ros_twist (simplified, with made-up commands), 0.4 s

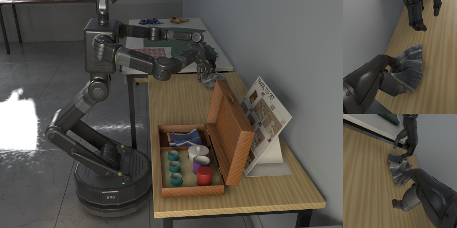R 583 -15 85, 0 0 -100, 58 82 1, 49, tips 15 15 124, 24 79 125, 7 79 126, -10 40 66, -21 39 59. L 647 182 67, 0 -1 -100, -64 77 -1, 43, tips 15 -18 125, 24 -76 125, 6 -76 125, -10 -40 66, -21 -39 60. Base. Camera 263 -2018 870, 6 89 -45, 100 -7 -1

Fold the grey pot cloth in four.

right_twist: {linear: {x: -0.001, y: -0.001, z: -0.001}, angular: {x: 0.00, y: 0.00, z: 0.00}}
right_gripper: {position: 0.049}
right_thumb: {thumb_x: 0.000, thumb_y: 0.000, thumb_z: 0.000}
right_index: {index_x: 0.000, index_y: 0.000, index_z: 0.000}
right_middle: {middle_x: 0.000, middle_y: 0.000, middle_z: 0.000}
right_ring: {ring_x: 0.000, ring_y: 0.000, ring_z: 0.000}
right_little: {little_x: 0.000, little_y: 0.000, little_z: 0.000}
left_twist: {linear: {x: 0.000, y: -0.002, z: -0.023}, angular: {x: 0.00, y: 0.00, z: -0.04}}
left_gripper: {position: 0.043}
left_thumb: {thumb_x: 0.000, thumb_y: 0.000, thumb_z: 0.000}
left_index: {index_x: 0.000, index_y: 0.000, index_z: 0.000}
left_middle: {middle_x: 0.000, middle_y: 0.000, middle_z: 0.000}
left_ring: {ring_x: 0.000, ring_y: 0.000, ring_z: 0.000}
left_little: {little_x: 0.000, little_y: 0.000, little_z: 0.000}
cmd_vel: {linear: {x: 0.000, y: 0.000}, angular: {z: 0.000}}
